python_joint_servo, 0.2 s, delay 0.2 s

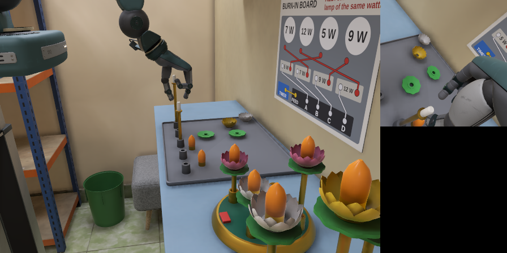R joints -12 35 141 -32 0, 452 97 972, 0 0 -100, 98 20 0, 16, tips 15 25 124, 15 69 126, 7 43 74. Torso joints 790. Base. Camera 371 -736 1193, 12 92 -36, 99 -15 -3
arm.servo_j([-0.204, 0.604, 2.453, -0.558, -0.002])
arm.gripper.move(0.016)
arm.move_thumb(0.015, 0.025, 0.124)
arm.move_index(0.015, 0.069, 0.126)
arm.move_middle(0.007, 0.043, 0.074)
torso.move(0.790)
base.move(0.000, 0.000, 0.000)

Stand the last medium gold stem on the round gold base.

arm.servo_j([-0.205, 0.654, 2.439, -0.594, 0.000])
arm.gripper.move(0.008)
arm.move_thumb(0.015, 0.030, 0.124)
arm.move_index(0.015, 0.062, 0.126)
arm.move_middle(0.007, 0.043, 0.073)
